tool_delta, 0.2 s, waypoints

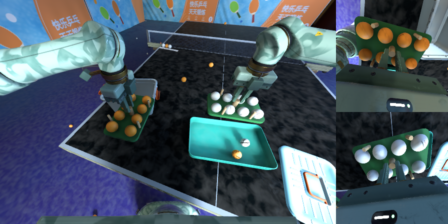R 282 310 330, 0 100 1, 98 0 -21, 19. L -147 308 284, 1 100 0, 23 -1 97, 19. Base. Head 0 50. Camera 1299, 0 77 64, 100 0 0

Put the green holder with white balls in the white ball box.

R500500499500500500482 L552484501500500500481 B500500500
